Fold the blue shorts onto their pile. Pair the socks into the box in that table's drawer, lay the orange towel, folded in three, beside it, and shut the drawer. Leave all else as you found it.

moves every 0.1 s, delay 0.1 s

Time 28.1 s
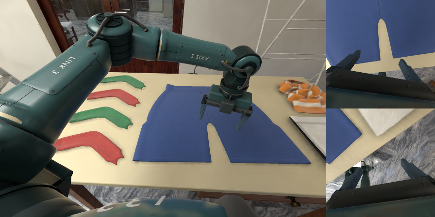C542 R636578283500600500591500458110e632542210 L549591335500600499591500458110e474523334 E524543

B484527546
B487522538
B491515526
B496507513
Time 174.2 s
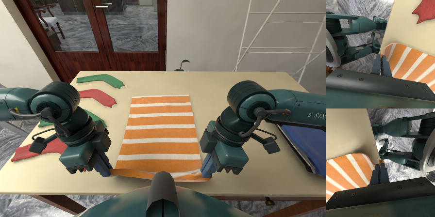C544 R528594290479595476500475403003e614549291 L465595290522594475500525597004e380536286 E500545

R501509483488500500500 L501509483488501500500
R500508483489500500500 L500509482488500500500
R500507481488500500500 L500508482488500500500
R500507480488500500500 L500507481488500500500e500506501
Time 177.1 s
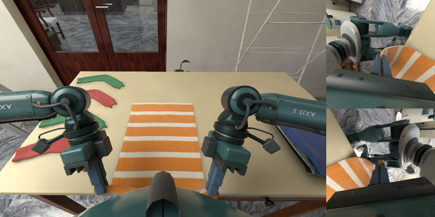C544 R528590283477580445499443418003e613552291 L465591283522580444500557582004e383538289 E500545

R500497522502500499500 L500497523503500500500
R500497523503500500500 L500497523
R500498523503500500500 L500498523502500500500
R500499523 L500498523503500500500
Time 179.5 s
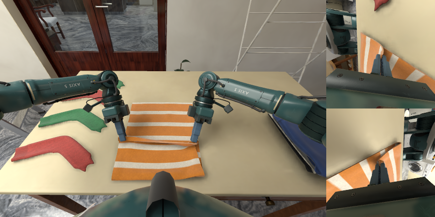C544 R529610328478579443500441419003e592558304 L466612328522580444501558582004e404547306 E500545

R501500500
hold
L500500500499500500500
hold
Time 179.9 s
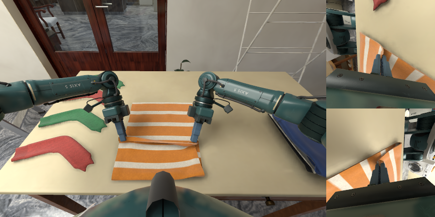C544 R529610328478579443499442419003e592558304 L466612328522580444501558582004e404547306 E500545

hold
R501501500 L501501500
R502503500 L503503501
R503504499 L504504502
R503505499 L504505502
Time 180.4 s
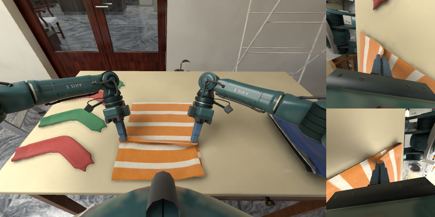C544 R529611328478579443499442419003e592559304 L466613328522579443501558581004e405547306 E500545

R503505499 L504505502
R503504500 L503505501
R503503500 L503504501499500500500
hold
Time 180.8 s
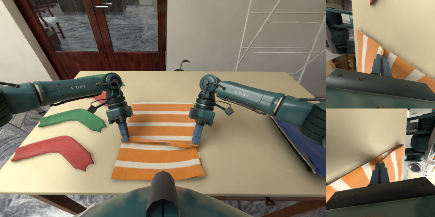C544 R531613328478579443499441419003e593559304 L468615329522579443501558581004e407549307 E500545

hold
hold
R500499501501500500512 L500499502500500500511
R500498503501500500527 L500498503500500500526
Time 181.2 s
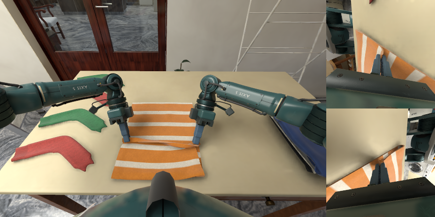C544 R531613328478579443499442419003e593559303 L468615330522579443501559581008e408549308 E500545

R500498504 L500497504
R500498504 L500498504
R500497504 L500498504
R500497504 L500498504
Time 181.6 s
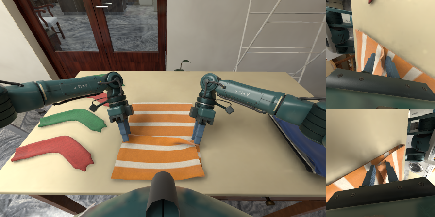C544 R531612329478580444499442418030e593559304 L468614331522579442501559581030e408549308 E500545

R500498505 L500498505501500501500
R500499508501500500500 L500498507
R500499512502500500500 L500498510502500500500
R500499515503500500500 L500498512503500500500
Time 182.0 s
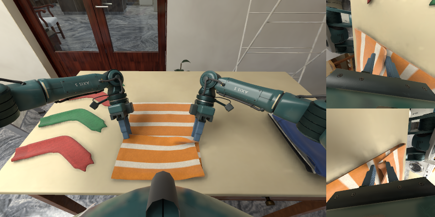C544 R531611333478580445499443418030e591558305 L468613334521580444500557582030e410548309 E500545

R500497518504500500500 L500497516504500500500
R501496521505500500503 L500496519505500500503
R501494523507500500500 L499494521507500500500
R500492523508500499504 L500492521509500500503
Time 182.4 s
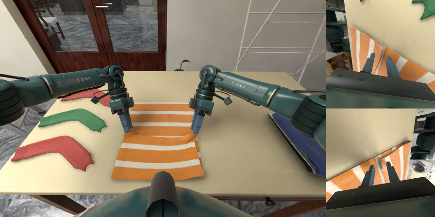C544 R531610341478584451500449414033e587556307 L468612342521584450500551586033e413547310 E500545

R500489523509500499500 L500489522509500500500
R500489522510500500503 L500487522509500501504
R500488522510500500500 L499488523510499501500
R501488524510500500500 L499488524510500500500
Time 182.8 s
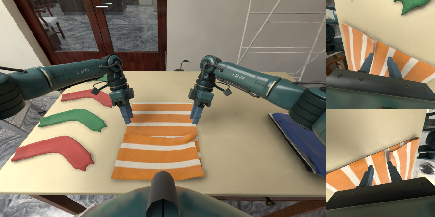C544 R531605351478590463499462408040e586552309 L468607351521590462500539592040e414543311 E500545

R500491525510500500500 L499491524509500500500
R500496525509500500500 L500495525510500500500
R500499525509500500500 L500499526510500500500
R500501526510500500503 L499501526510500501503
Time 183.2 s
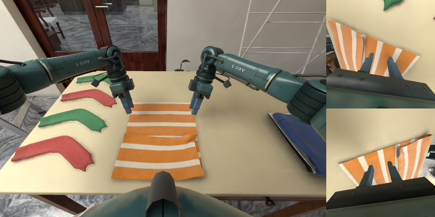C544 R532602360478594473499473404040e584549310 L468604360521594473500527596040e416541312 E500545

R501503526510500499500 L499503526510500501500
R501505526510500499500 L499504526510500501500
R500507526510500499500 L498507526509500501500
R501508525510500499500 L499508525509500501500
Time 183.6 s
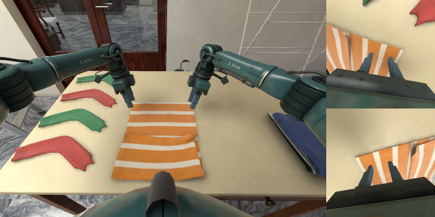C544 R532604373480597489499488401043e579548312 L468606373520597488500512599043e421541314 E500545

R501509523508500500500 L499509522508500500500
R501509519507500500500 L500508519507500500500
R500507514505500499500 L499507515506500501500
R501506509504500499500 L500505510504500501500
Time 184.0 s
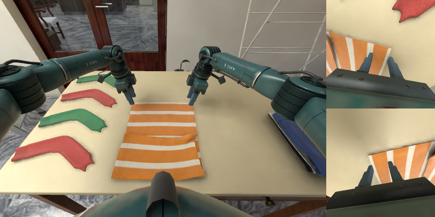C544 R532607381480598499499498400043e575549313 L467610381519598498500502600043e425543315 E500545

R500503505 L500503505502500500500
hold
hold
R500500500
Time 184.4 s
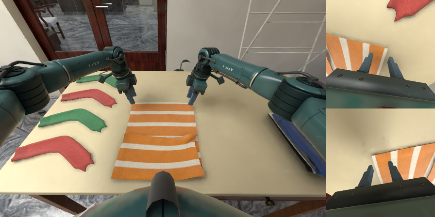C544 R532608382481598501499500400043e574549313 L468610383519598500500500600043e426543315 E500545

R501501501 L500501500
R501504502 L501503501
R500508504499500501500 L502507503499500500500
R500513507498500501500 L504512505498501500500
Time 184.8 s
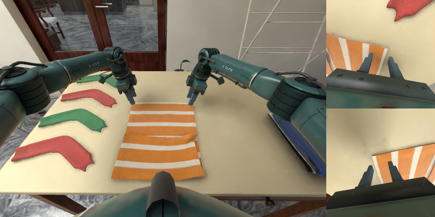C544 R532610383480598500499500400043e572550314 L468612383519598500500500600043e428544315 E500545

R500516508497500500500 L504515506498501500500
R500514507 L504513505498500500500
R500510505499500500500 L503509503
L502505502499500500500
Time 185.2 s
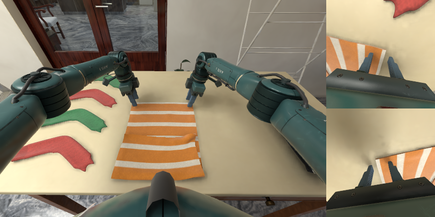C544 R533615386480598497499497400043e560551315 L470617385520598496501503600043e437548316 E500545

R500502501
L500500500
R500500500
hold
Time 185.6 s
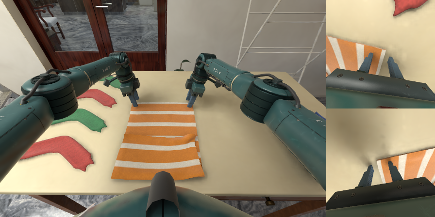C544 R532616386480598497499497400043e559551315 L470618385520598496501504600043e440549316 E500545

hold
hold
R500501500 L500501500
R499502500 L500503500
R499503500 L501504500
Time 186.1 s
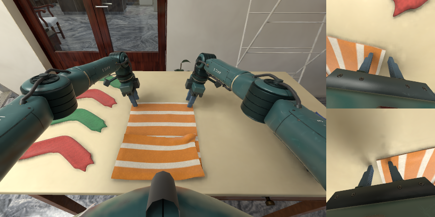C544 R533616386480598497499497400043e559552315 L470618385519598496501504600043e440549316 E500545

R499503500 L501503500
R499503500 L501502500
R499503500 L501503500
R499503500 L501503500
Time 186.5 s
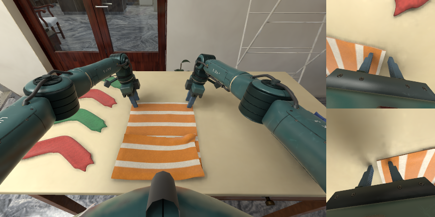C544 R532617386480598497499497400043e557552315 L470619385520598496501504600043e441549316 E500545

L501503500
L500504500
R499503500500500500493 L500504500500500500493
R500503499 L500503499
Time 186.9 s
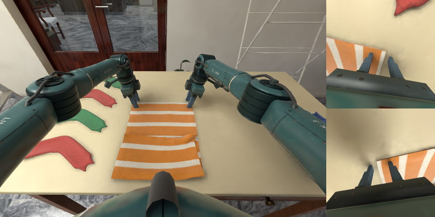C544 R532617386480598497499497400043e557552315 L470620385520598496501504600042e442550316 E500545

R500503498500500500487 L500503498500500500492
R500503499 L500504498
R500503499500500500494 L500504499501500500494
R500503498 L500503498
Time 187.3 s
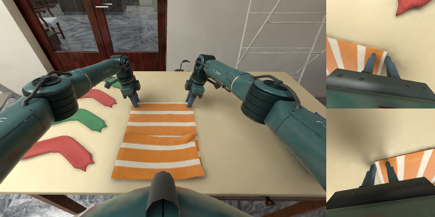C544 R532617385480598497499496400026e560552315 L470620384519598496501504600026e438550316 E500545

R500504498500500500494 L500503498500500500493
R500504497 L500504498
R501504497500500500493 L499504498500500500494
R501504497 L499503497
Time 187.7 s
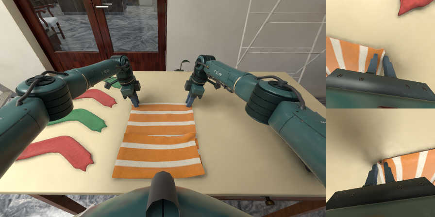C544 R532617385480598497499497400019e562553315 L470620384519598496501504600018e437549316 E500545

R501504498500500500496 L499504498500500500496
R501504497 L499504498
R501504498500500500495 L499504498500500500495
R501504497 L499503497
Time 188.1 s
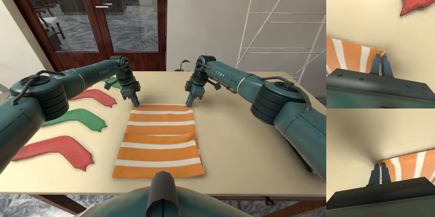C544 R532617384479598497499497400005e566553314 L470620383520598496501503600005e433549316 E500545

R502504498
R502504498 L500504498
hold
R502504499499500499500 L499503499
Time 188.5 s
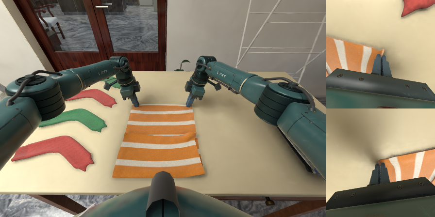C544 R532617383479598498499497400004e568553314 L470620382520598497501503600002e432549316 E500545

hold
L499504500
hold
hold
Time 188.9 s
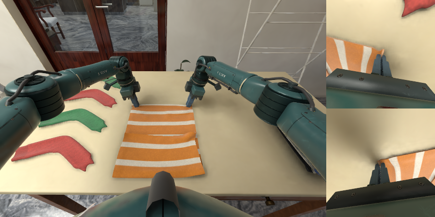C544 R532617383479598497500497400004e567553314 L470620382520598497501503600002e432549316 E500545

hold
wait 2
R501499497501500499500 L499499498501499500500
R501495494502500499500 L499494496502499500500
R501489491504500500500 L499488493504500500500
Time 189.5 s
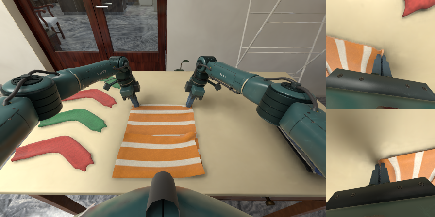C544 R532616381480598499500499400004e571553313 L470618381520598498500502600002e429548315 E500545

R501483488506500500500 L499482491506500500500
R501481486506500500500 L499480489507500500500
R501482486506501500500 L499481488507500500500
R500484486506501500500 L499483488506500500500
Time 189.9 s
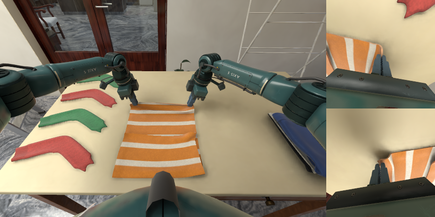C544 R532609376480598508499508400004e585550310 L470611377520598508501492600002e416542312 E500545

R500484485506500500500 L499484487506500500500
R500484485506499500500 L500484485506500499500
R500485485506500501500 L500485484506500499500
R500485484506500501500 L500485484506500499500
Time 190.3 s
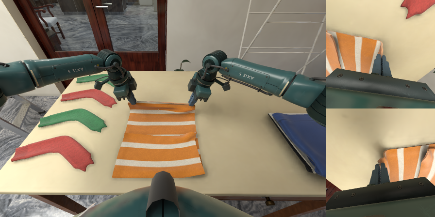C544 R532602370480597517499517401004e595548306 L470604370521596517500483599002e406538308 E500545

R500485483506500501500 L500486483506500500500
R500486483506500500500 L499486482506500500500
R500487483506500500500 L499488482506500500500
R500489486505500500500 L500490485505500499500
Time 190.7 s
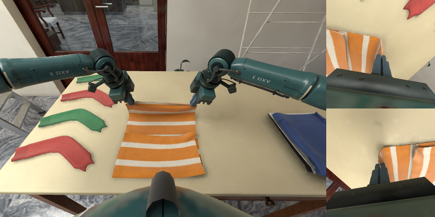C544 R531597363479595524499525403004e600546302 L470599364521595524500475597002e400535305 E500545

R500492490504500500500 L501494489503500500500
R500497495 L500497495
L500499498
hold
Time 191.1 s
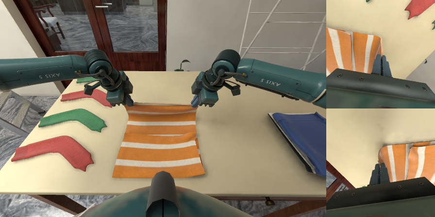C544 R531594360479594528499529404004e604545300 L470596360521594528500471596002e397533302 E500545

R500500500
hold
B499500500
B491500500
B476500500
B461500500
B450499500
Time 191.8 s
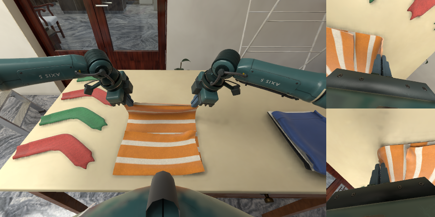C544 R531595359479594528499528404004e604545297 L470597360521594527500472596002e397533299 E500545

B447499500
B450500500
B461500500
B476500500
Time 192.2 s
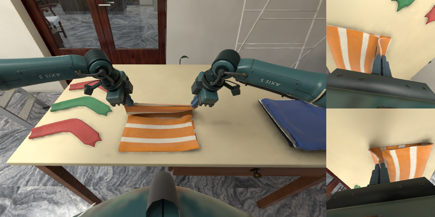C544 R531594360479594529499529404004e604545299 L470596360521594528500471596002e396533301 E500545

hold
hold
hold
hold
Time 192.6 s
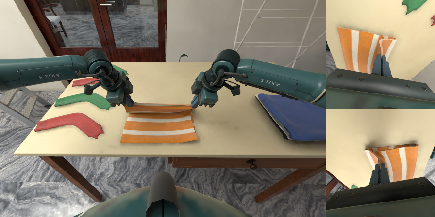C544 R531594359479594528499529404004e604545300 L470596360521594528500471596002e397533302 E500545

hold
hold
hold
hold
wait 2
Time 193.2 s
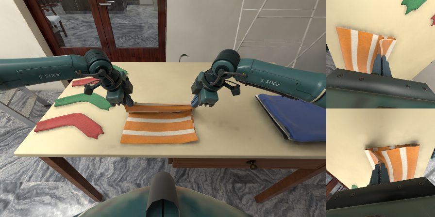C544 R531594360479594528499529404004e604545300 L470596360521594528500471596002e397533302 E500545

R500501497502500500500 L499501497502500500500
R499503493505500500500 L499503493505500500500
R498505488508500500500 L498505489508500500500
R497506486510500500500 L498507486510500500500
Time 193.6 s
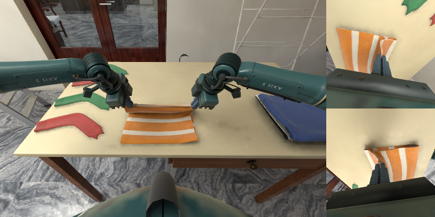C544 R531595358479592533499533406004e605545299 L470597358522592532500467594002e395534301 E500545

R498507485511499501500 L498508485511500500500
R498508485510499501500 L498509485510501500500
R499509485509500501500 L499509486509501500500
R499511486508500501500 L499510486508500499500
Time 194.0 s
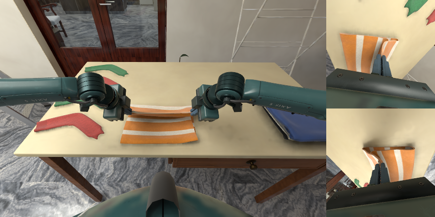C544 R530598351478586546499547412004e610548295 L469600352522586546501453588002e390536296 E500545

R499512487507499501500 L499512486507500499500
R499512487506499501500 L499513487506501499500
R500513487506499501500 L499514488506501499500
R499514488506500501500 L499514488506501499500
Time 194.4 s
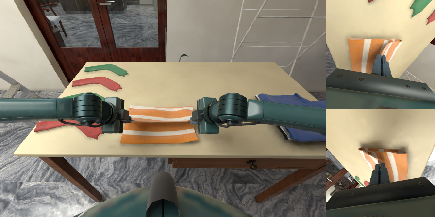C544 R530604345476580555500556417004e613553289 L468606345524580555500443582002e386542292 E500545

R500512490505500501500 L500512490505500499500
R500509493504500500500 L500509494504500500500
R500505496 L500505497
R500502499501500500500
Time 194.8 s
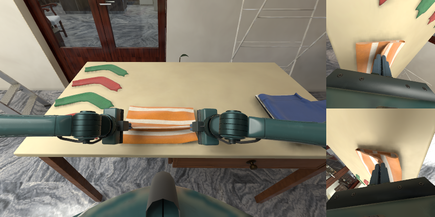C544 R530608342476577559499561421004e614557287 L468610342525577559501439579002e385546290 E500545

R500500500
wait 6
R500501500 L500501499
R500502499 L500502497501500499500
R500503498501499500500 L499504496501501499500
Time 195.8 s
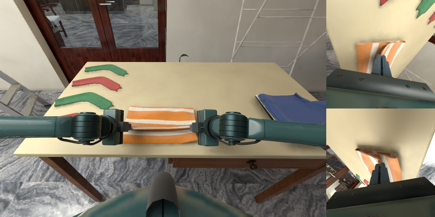C544 R530609342476577559499561421004e614557287 L468610342525577559500439579002e385547290 E500545

R500504496501499501500 L499505495
R500505496 L500506494500501499500
R500505497 L500505494
R500504498500499500500 L499504496
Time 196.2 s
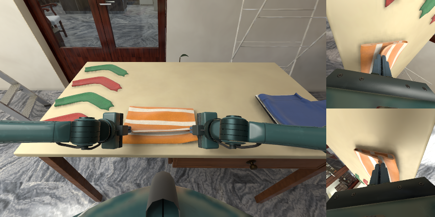C544 R529610341474576560499562421004e615558286 L468612340527576559501438579002e383548288 E500545

R500503498 L499503497
R501502499 L500502498
hold
hold
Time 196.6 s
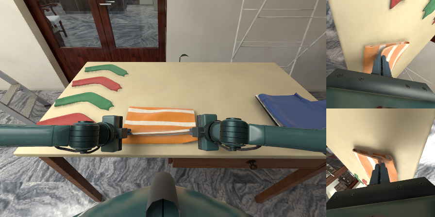C544 R529611340474576559500561421004e615558286 L468614339527576559500438579002e383549288 E500545

hold
R500499498500500500511 L500499499500500500512
R500498497500500500526 L500498498500500500528
R500497497 L500497497e499496500
R500497497 L500497496e499496500
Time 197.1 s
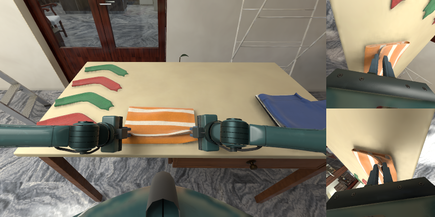C544 R529611339474576559500561421017e615558285 L468613338527576559500439579017e383549288 E500545

R500497497 L500497496
R500498496 L500498496
R500498493499500501500 L500499495499500500500
R500499490498500501500 L500500492498501499500
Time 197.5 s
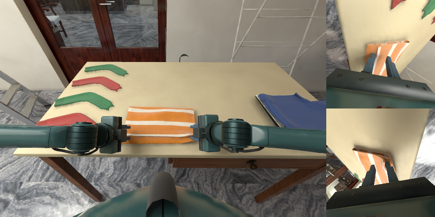C544 R530610338474576559500561421030e616558285 L468612337527576559500438579030e383547288 E500545

R500500488497500501500e503496498 L500500489497501499500
R500500485496500501500 L499499487496501499500
R501498482495499501500 L499497485495501499500
R502496480494499501503 L499496484494501499500
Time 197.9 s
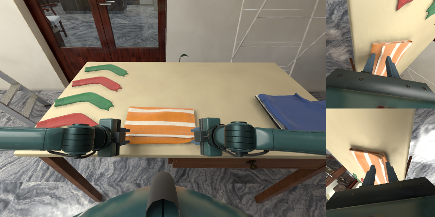C544 R530610332472579555499557418030e618557283 L468612331529578555501443582030e381546285 E500545

R502494484494500501500 L499494486493500499500
R503493487493500501505 L498492488493500499505
R504490489493499501500 L496489489493500500500
R506485490493500500504 L495485490493500500504
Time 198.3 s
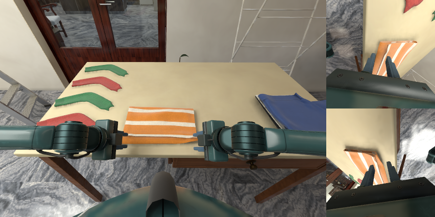C544 R531607325471583547499549413035e620553281 L467609326530583547500451587035e379543283 E500545

R507480491492500500500 L493480491492500500500
R508478491492500500500 L491478491492500500500
R509478493494500500500 L492478492494500500500
R508480495495500500503 L493480495495500500503
